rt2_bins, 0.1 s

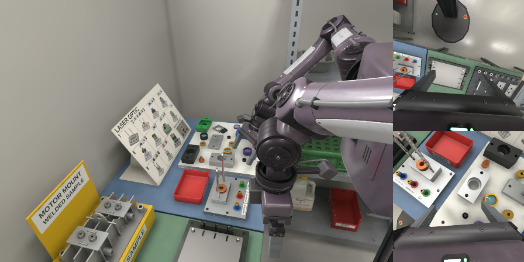R 373 -396 59, 44 25 -87, 49 -87 0, 110. L 323 130 303, 0 0 -100, 0 100 0, 110. Base. Camera 387 491 782, 15 -82 -56, -99 -12 -9

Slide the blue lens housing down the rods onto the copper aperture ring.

0 127 114 128 129 129 143 0 128 128 128 128 128 128 0 128 128 128
